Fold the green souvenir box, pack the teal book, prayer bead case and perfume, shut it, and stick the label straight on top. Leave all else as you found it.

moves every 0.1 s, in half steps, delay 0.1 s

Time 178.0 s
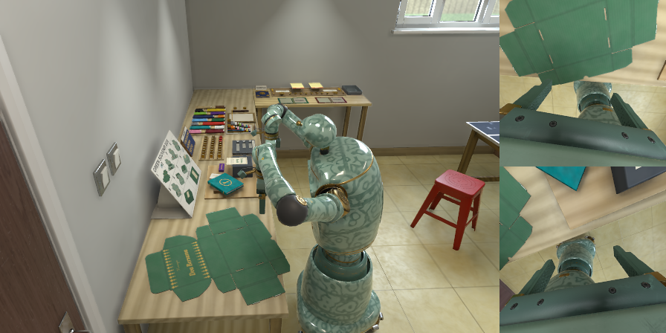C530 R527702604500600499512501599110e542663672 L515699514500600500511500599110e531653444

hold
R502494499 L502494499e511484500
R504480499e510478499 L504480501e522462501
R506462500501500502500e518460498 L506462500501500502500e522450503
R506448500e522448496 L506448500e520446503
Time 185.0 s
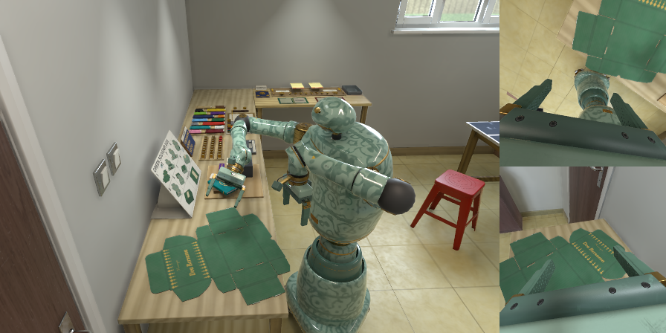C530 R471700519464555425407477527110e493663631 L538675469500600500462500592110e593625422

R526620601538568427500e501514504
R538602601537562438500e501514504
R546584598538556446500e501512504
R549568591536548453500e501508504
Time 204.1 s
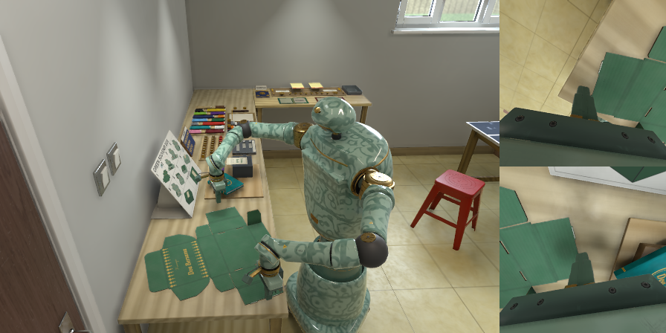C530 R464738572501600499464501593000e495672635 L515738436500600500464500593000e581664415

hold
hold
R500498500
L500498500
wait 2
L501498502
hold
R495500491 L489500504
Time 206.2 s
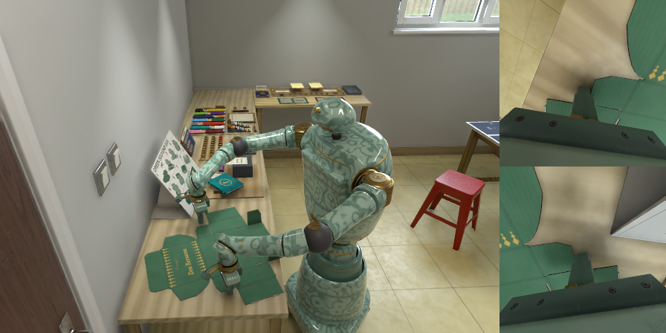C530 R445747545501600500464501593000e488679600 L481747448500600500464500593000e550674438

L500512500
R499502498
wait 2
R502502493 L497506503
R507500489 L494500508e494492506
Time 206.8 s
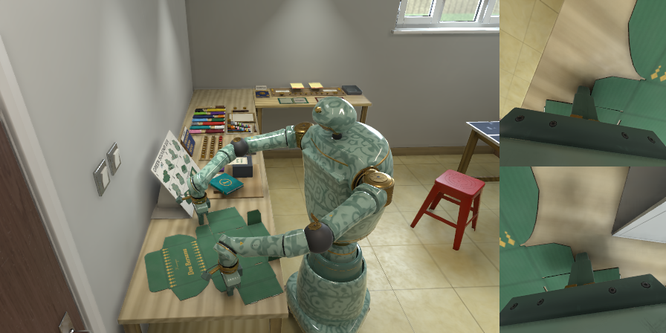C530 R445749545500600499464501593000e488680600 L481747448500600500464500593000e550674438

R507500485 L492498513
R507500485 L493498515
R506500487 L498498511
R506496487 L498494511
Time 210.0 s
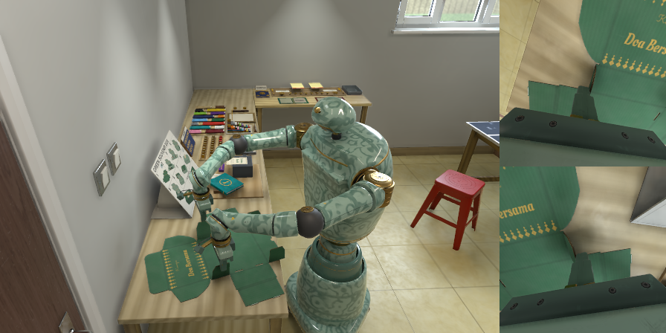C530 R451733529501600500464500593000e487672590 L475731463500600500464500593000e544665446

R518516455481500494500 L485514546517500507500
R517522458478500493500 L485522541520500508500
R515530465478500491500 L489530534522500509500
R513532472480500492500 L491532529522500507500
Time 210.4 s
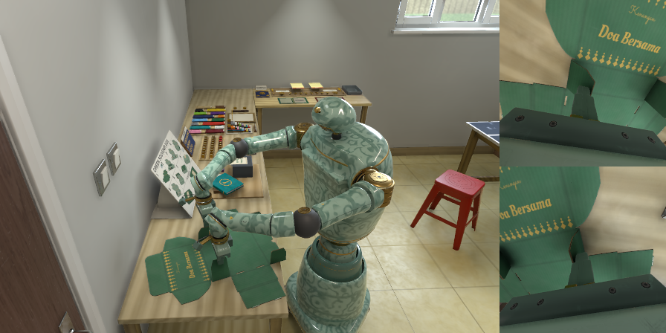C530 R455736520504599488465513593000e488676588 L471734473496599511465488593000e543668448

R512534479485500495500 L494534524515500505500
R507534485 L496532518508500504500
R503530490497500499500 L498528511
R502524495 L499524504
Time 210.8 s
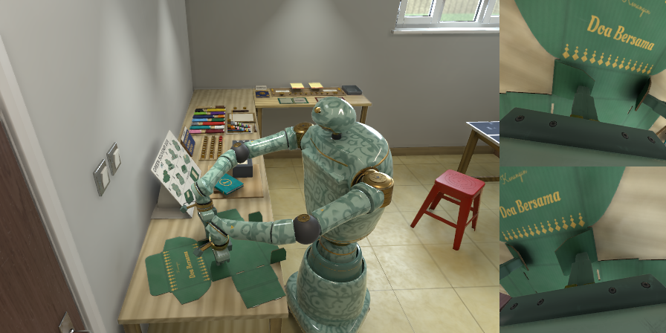C530 R457743515509597477465524591000e489682588 L470741478492597522466476591000e543675448

R501516497 L501518502
R502510499 L501508502
hold
R503496501 L501500502
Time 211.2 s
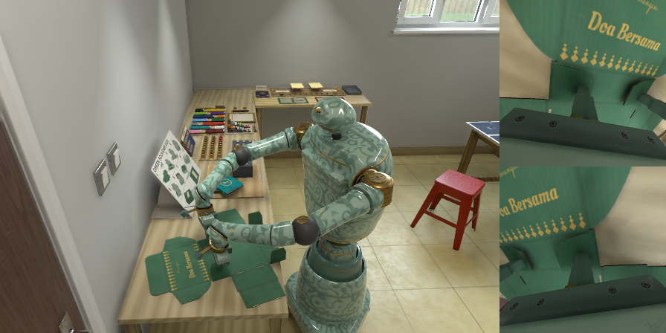C530 R457746514509597477466525591000e490684586 L469744478491597523466476591000e543677449

R503474497503500501500e496478499 L499478504497500499500
R506448494e490464497 L501450508495500498500
R521422499505500502500 L514420514493500498500
R538414510510500503500 L534412518493500498500e513432470
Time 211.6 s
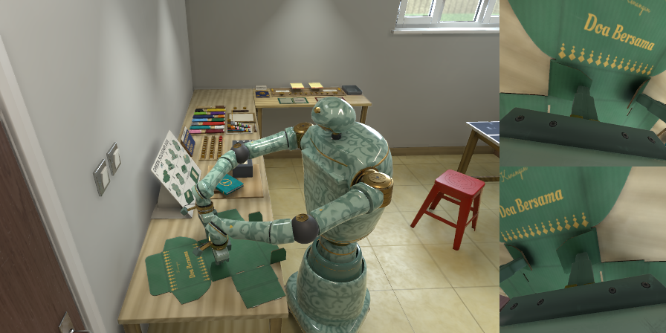C530 R458741513508597478465523591000e489680586 L469740479492597521465478591000e542674449

R562436535510500503500 L567434514490500497500
R572470564510500503500 L594466500490500497500
R549496591510500503500 L595492464492500496500
R518506608509500501500 L583504428492500494500
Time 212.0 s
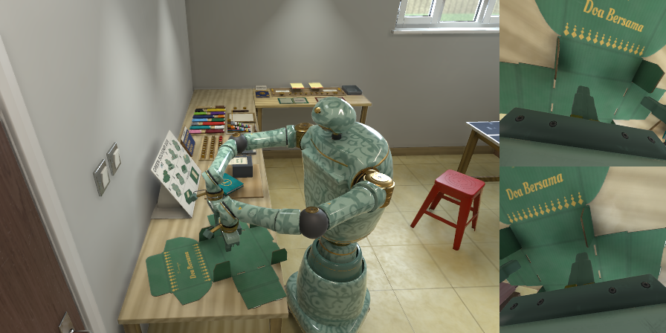C530 R469728520505599484465517592000e487671597 L482727482493599514465484592000e548662440

R494512615509500501500 L571512407492500494500
R485514618511500500500 L567512402492500494500
R482514617511498500500 L566514400490500495500
R482514617510500503500 L565514398490500495500
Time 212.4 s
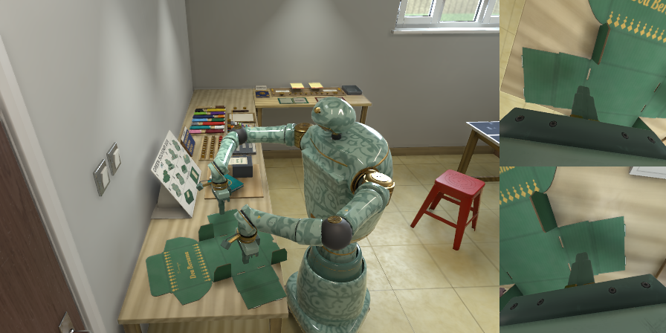C530 R470730540503599489465511593000e488670616 L496728467496599509465490593000e562660426

R482518617510500503500 L564518399490502495500
R482522609510500503500 L557522405492500494500
R485528582509500501500 L541528426492500496500
R487530552 L525530453495500498500
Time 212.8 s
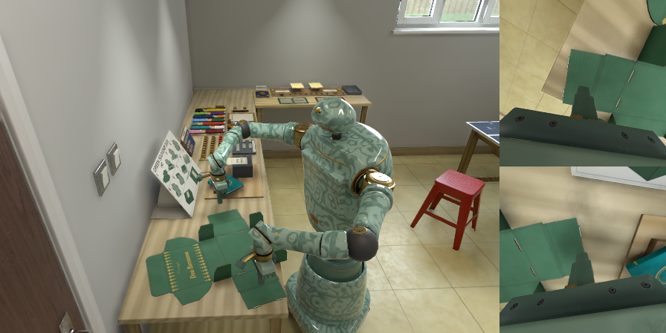C530 R465734567501600497464503593000e494671633 L511732444499600502465497593000e576662417

R492520524 L511520477
L504508492497500499500
hold
hold
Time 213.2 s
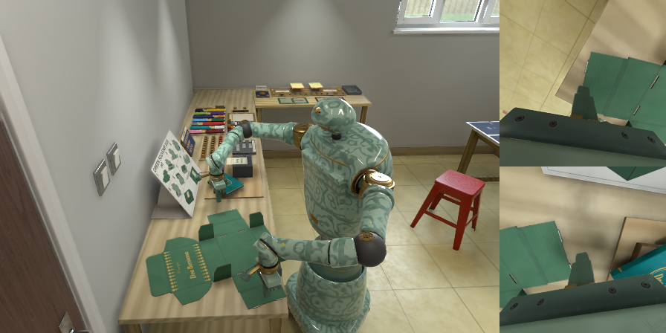C530 R463738574501600499464501593000e496673637 L514737438500600500465500594000e580664415

hold
hold
R510516480 L510516488
R517534464 L519536476
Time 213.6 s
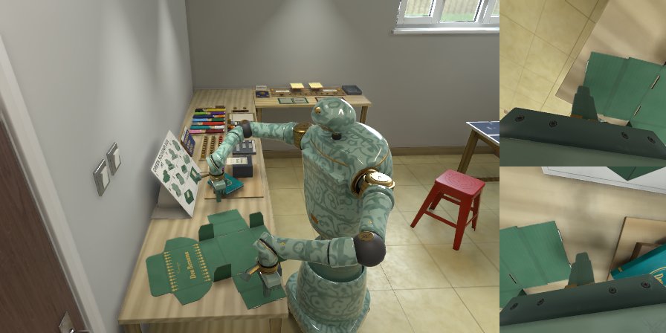C530 R463739574500600499464501593000e496673636 L514737438500600499465500594000e580664415

R514542469 L515546482
R506540487501500502500 L506544494
R502534499 L501532502
R501524502 L501522502
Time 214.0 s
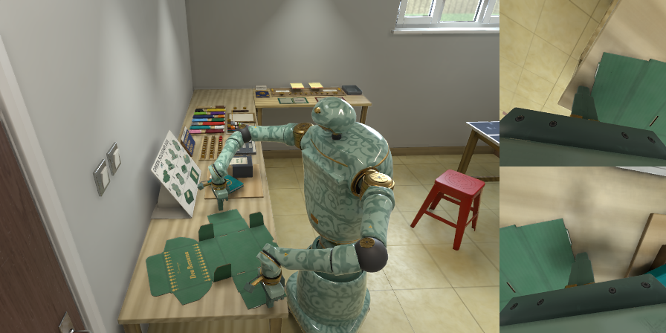C530 R466747569500600500464500593000e495677632 L516746434500600500465500594000e582668414

L501512502
hold
hold
R502504495 L499502504
R506500492 L497500510
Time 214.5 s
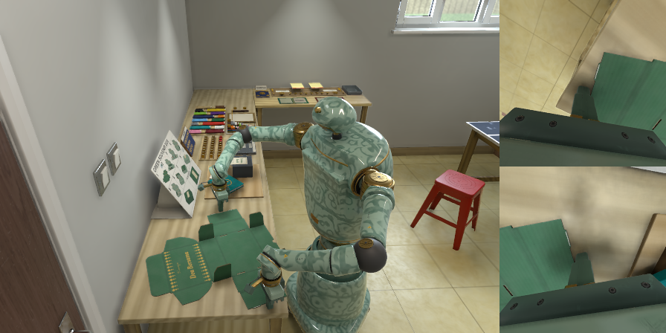C530 R466748569500600499464500593000e495678632 L516748435500600500465500594000e581669415

R507498485 L495500515
R505498485 L495500517e489492504
R505498490 L497498514
R504494492 L498496511
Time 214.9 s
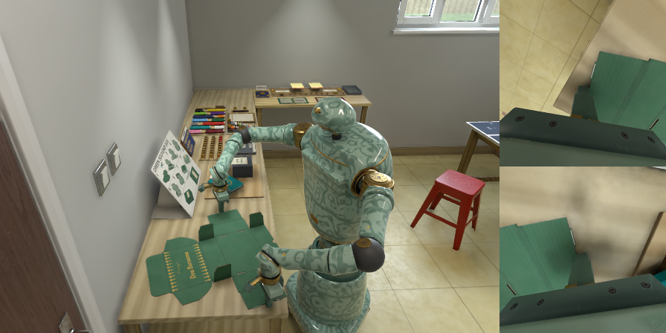C530 R467748567500600500464500593000e494678630 L516748436500600499465501593000e580669415

R505482490 L497484514
R507470489 L497468514
R507460485 L493460517
R508460480 L493460522
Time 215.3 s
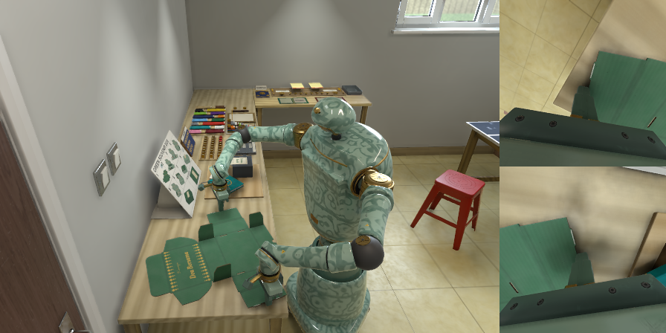C530 R467745566499600501465499594000e494676630 L515745437501600498464502593000e579667415

R510464475 L492462524
R512468474 L490468527
R511474477 L490476527
R509486484 L494486519
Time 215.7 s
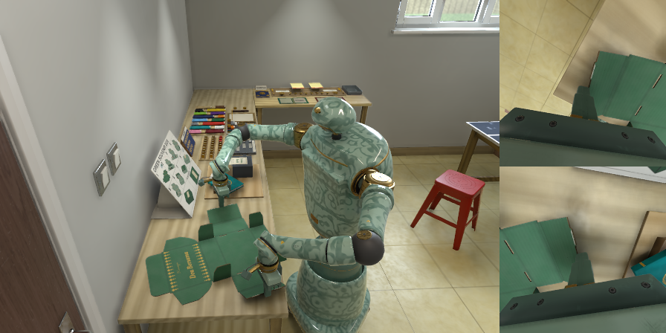C530 R468737563499600501465499594000e492672629 L514737440501600498464502593000e578663416

R498506511 L504504492
R488526536 L515524465
R486546539 L516546462
R492556526 L512556474
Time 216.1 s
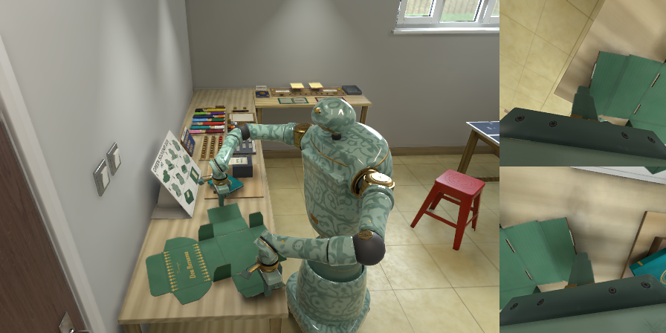C530 R467738565500600500464500593000e493673631 L515738438500600499465501594000e580663415

R497540514 L506540487
R499514504
hold
hold
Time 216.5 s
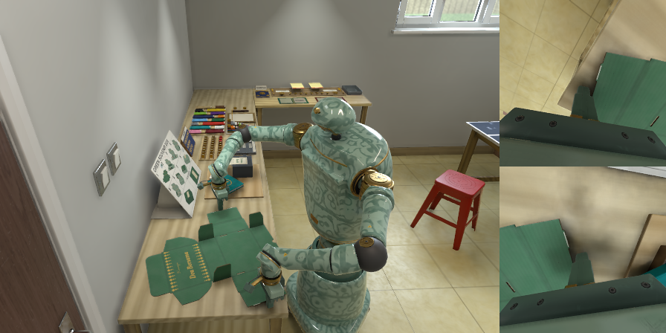C530 R466746569500600500464500593000e495677632 L516746434500600500465500594000e581668414

R504502488 L496502512
R509500478 L492502524
R509488478 L492488524
R507470483 L493470517
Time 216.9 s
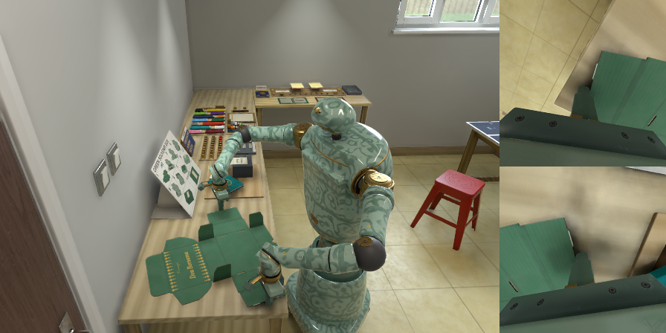C530 R466746567500600500464500593000e494677631 L516746437500600499465501594000e580668415

R509460478 L494460524
R513456472 L489456529
R514452467 L487454534
R514450463 L484450540
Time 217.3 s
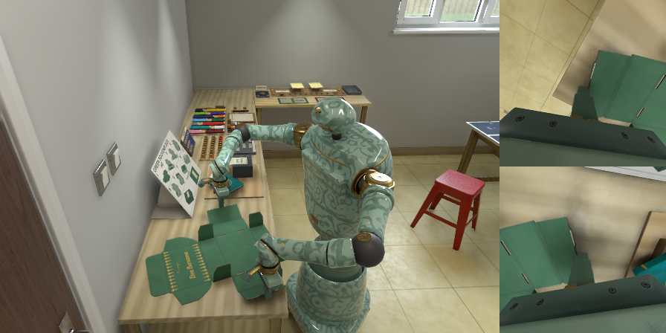C530 R468739563499600501465499594000e493673629 L514738440500600498464502593000e579664416

R517452458 L484450544
R520452455 L483452548
R522456450 L481458554
R521462446 L480462556
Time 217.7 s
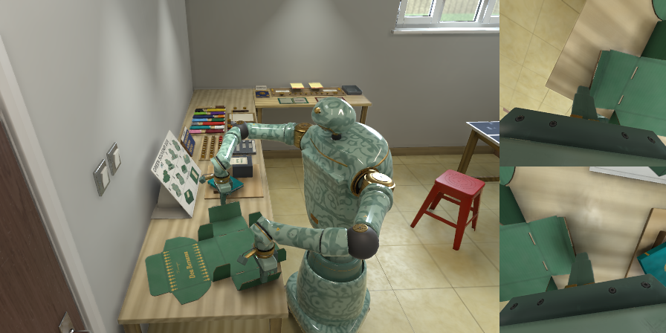C530 R471729555500600500464500593000e490668623 L511728448500600499465501593000e574659418

R522468443 L480466556503500501500
R523470445 L480468556
R522476443 L479476561
R523486441 L477486561
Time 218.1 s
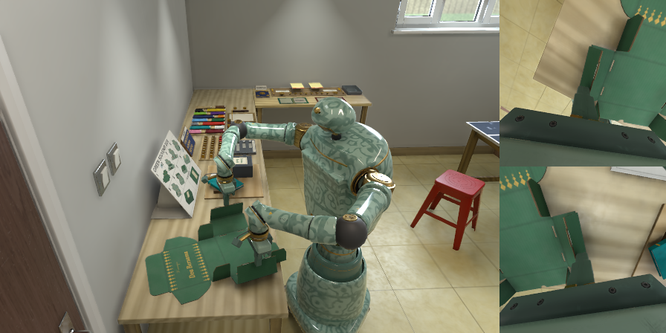C530 R475722545500600500464500593000e488663613 L507722458500600500464500593000e567654423

R523496445 L480496558
R519502451 L484502550
R514504463 L488504538
R511506477 L492506524
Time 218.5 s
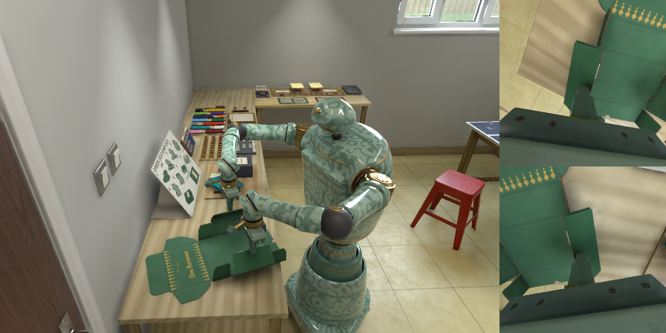C530 R480720532501600500464500593000e487661603 L502719471500600499464501593000e559652429

R507504489 L496504512
hold
hold
R500500500501500502500
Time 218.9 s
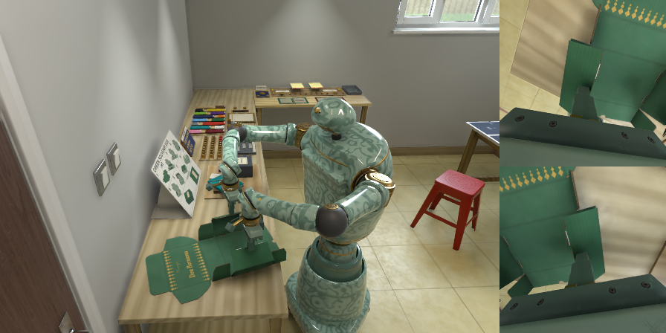C530 R481721529501600500464501593000e486662600 L501720475500600500464500593000e557652431

hold
hold
R498478507 L502478495
R496456512 L505456490
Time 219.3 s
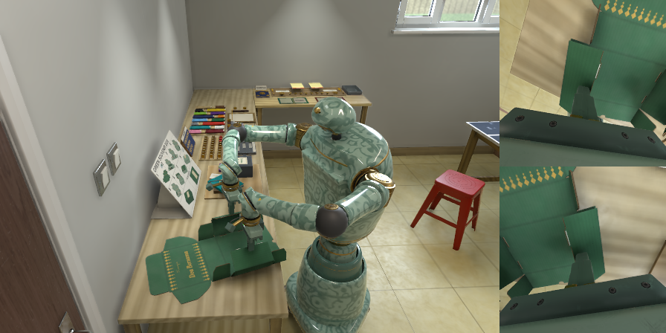C530 R481721529500600500464500593000e486661599 L501720474500600500464500593000e557652431

R500444513 L509446488
R505448509499498498500 L513448493
R510464492500484500500 L527466503
R516482473500470500500 L541484515
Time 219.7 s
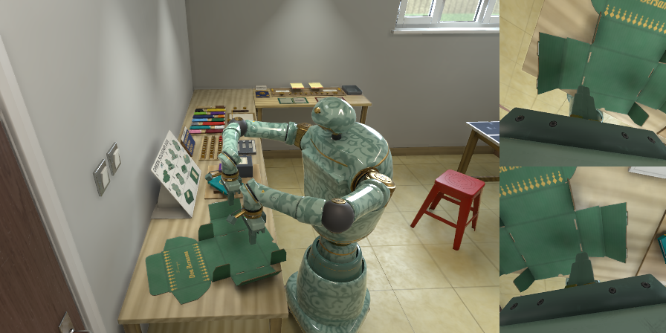C530 R481711531500600500463500593000e487655602 L503710473500600500465500594000e560647430

R519492464500462500500 L552494520
R520492461500462500500 L552496522
R520490461500462500500 L552494522
R521492463502460499500 L552494522
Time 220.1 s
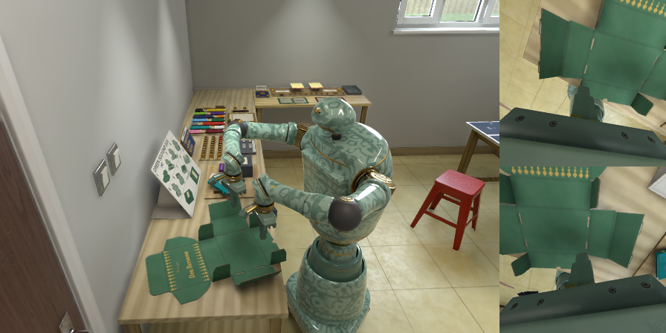C530 R485708523500600499439500579000e487655595 L514708477500600500464500593000e564644428

R521498463500462500500 L552494522
R518506462500462500500 L550494522
R516516467500462500500 L550494522
R513524472499462498540 L552496522
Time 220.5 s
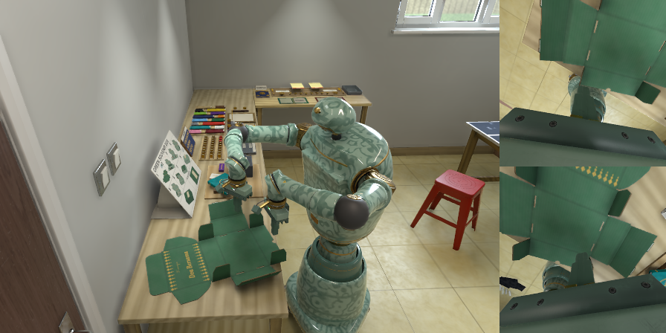C530 R488708515500600500419500558000e488656587 L525707482500600499464500593000e568641426

R510532480499462498540 L552498522
R508538487500462500540 L550504520
R506540492500462500540 L547516519
R504540492500462500537 L541526519
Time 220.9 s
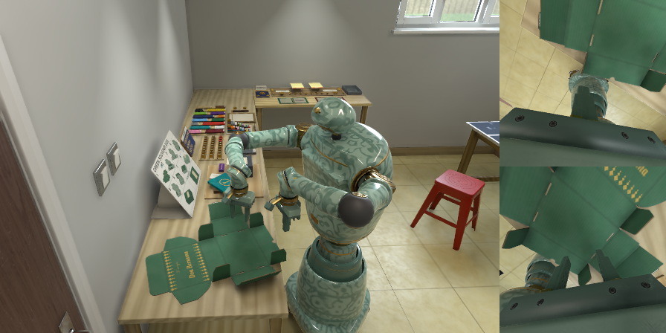C530 R490715511501600500406501533062e488663582 L536708486500600499464501593000e570638425

R502542495500462500500e504550494 L531538514
R502542495500462500500 L520548510
R502542495500462500500 L510552505
R502540495500462500500 L505554502
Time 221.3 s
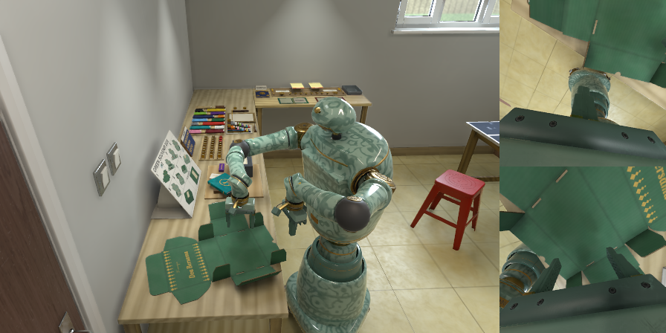C530 R490724510501600501400501506085e489673580 L541717488501600499464501593000e568642425

R502540495500460500500 L503556501
R502542495500460500500 L503552501501500502500
R504542494500462500500 L502542499
R502538495500466500500 L502528499
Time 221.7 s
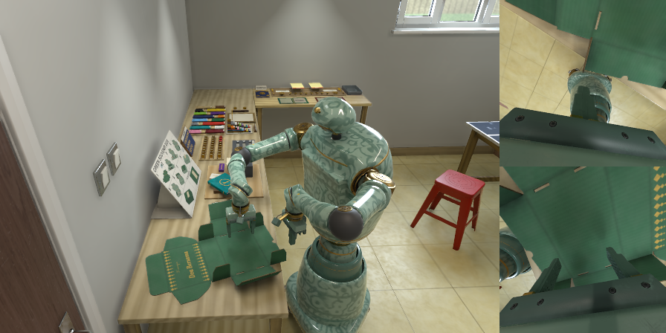C530 R491734509500600501403501477085e491682579 L542728489500600500464500593000e565650425

R503522497498478501500 L500514500
R502508499
hold
hold
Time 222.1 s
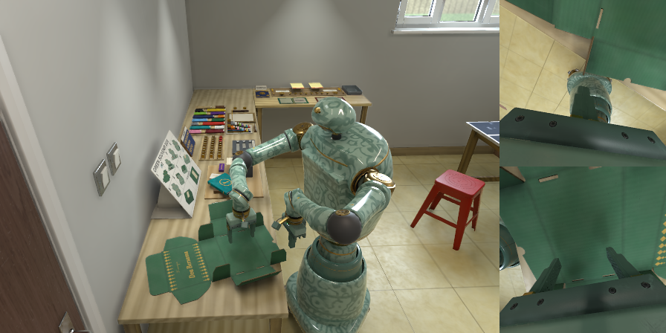C530 R491738508500600500407500464085e492687579 L541731488500600500464500593000e564653425

R499524498 L503516497500502500500
R497548497 L504532494
R497550499 L501544497500502500500
R500538500500500500500 L496542499
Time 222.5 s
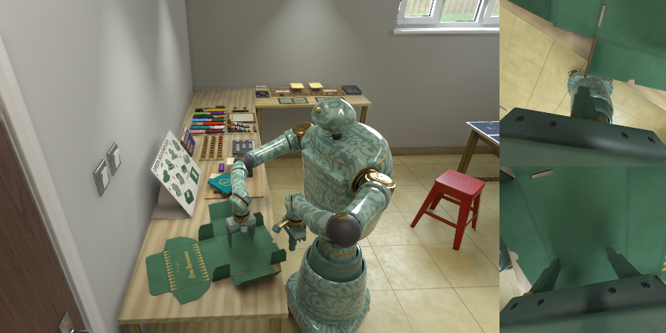C530 R490745507500600500407500464085e494690578 L542736488500600500465500594000e564655424

R501530502 L489522500
R502524499 L483498495
R501522502 L480480492
L475470490
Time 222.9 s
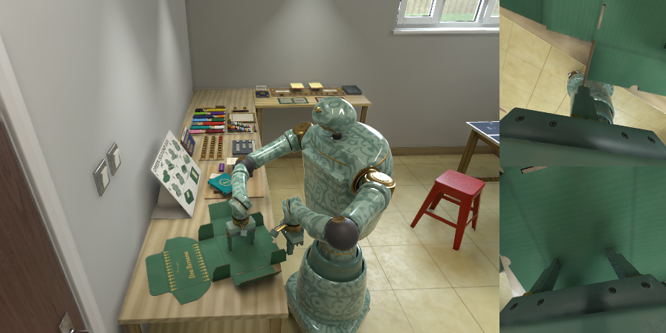C530 R490748507500600500407500464085e495693578 L539739487500600500466500594000e563659425

L471464489
L466466487
L460470484
L458474483
